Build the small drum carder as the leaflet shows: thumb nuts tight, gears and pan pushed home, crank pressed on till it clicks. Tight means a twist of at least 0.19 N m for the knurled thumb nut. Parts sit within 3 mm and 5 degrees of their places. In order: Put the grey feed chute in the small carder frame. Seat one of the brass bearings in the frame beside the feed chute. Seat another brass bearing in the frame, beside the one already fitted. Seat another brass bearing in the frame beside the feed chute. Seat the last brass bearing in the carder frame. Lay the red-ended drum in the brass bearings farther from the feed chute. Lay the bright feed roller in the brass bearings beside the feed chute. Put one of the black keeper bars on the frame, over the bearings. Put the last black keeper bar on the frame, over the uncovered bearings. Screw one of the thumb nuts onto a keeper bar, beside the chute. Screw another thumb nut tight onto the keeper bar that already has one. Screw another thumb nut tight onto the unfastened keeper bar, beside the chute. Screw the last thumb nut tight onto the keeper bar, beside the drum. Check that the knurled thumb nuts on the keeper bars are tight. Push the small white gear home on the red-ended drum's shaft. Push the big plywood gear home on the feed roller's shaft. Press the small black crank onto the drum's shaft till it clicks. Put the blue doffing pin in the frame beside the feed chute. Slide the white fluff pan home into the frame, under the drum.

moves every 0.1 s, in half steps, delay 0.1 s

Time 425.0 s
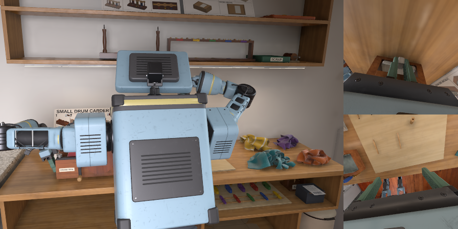C514 R517598612500600500597500525110e592562604 L359659587530595507478500598016e344591508

hold
L500500500
hold
hold
L500500500500500498479
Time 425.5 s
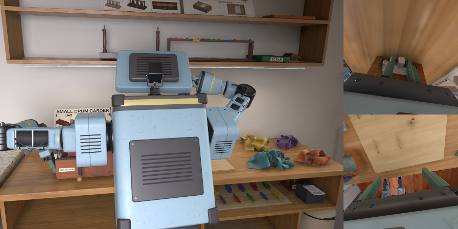C514 R517598612500600500597500525110e592562604 L359659587530595507478499598031e344591508

hold
L500500500
hold
hold
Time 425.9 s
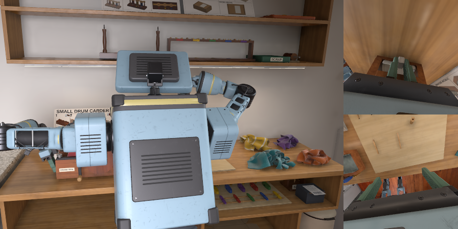C514 R517598612500600500597500525110e592562604 L359659587531595507478500598016e344591508

L504500501500500500493
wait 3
L504500501500500500515
hold
hold
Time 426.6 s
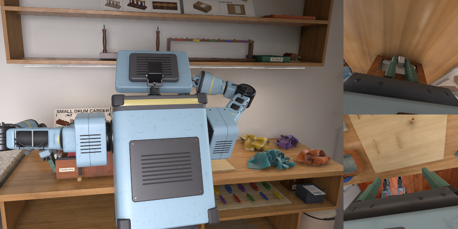C514 R517598612500600500597500525110e592562604 L359659587531595508478500598029e344591508

hold
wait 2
L494482499
L485462493500500500505
L474446483
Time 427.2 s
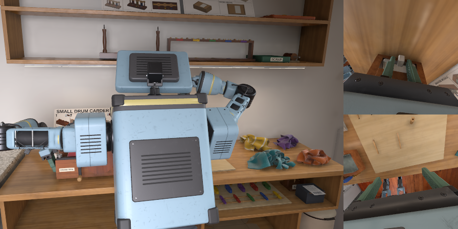C514 R517598612500600500597500525110e592562604 L359656587531595507478500598031e344591508

L466436472500500500508
L461432465
L460432461500500500506
L460434459
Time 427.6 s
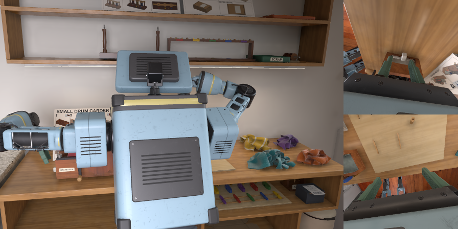C514 R517598612500600500597500525110e592562604 L351642580531595508478499598049e344588501

L460434461500500500507
L460434461
L462438463498500500504
L469450470
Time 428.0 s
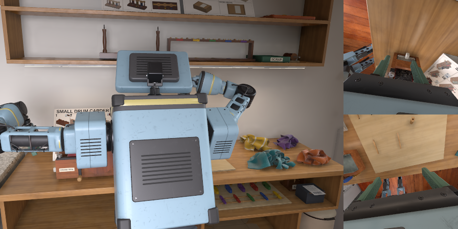C514 R517598612500600500597500525110e592562604 L344629572531595508478499598056e345587494

L479464478
L488480488
L495492495
L498498500500500502500
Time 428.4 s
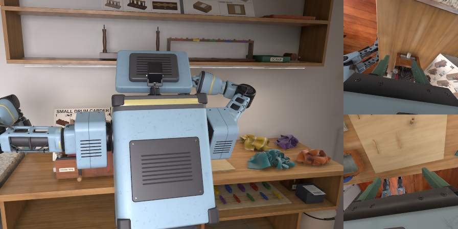C514 R517598612500600500597500525110e592562604 L339621567531595508478499598060e345586492

hold
hold
hold
hold
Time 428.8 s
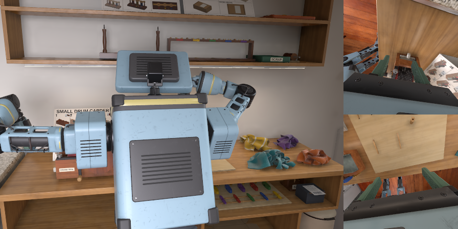C514 R517598612500600500597500525110e592562604 L338621567530595508478499598060e345586492

hold
hold
hold
hold
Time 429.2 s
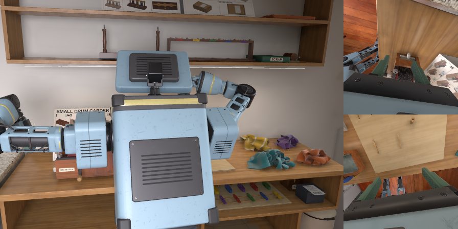C514 R517598612500600500597500525110e592562604 L338621567530595508478499598060e345586492

hold
hold
hold
hold
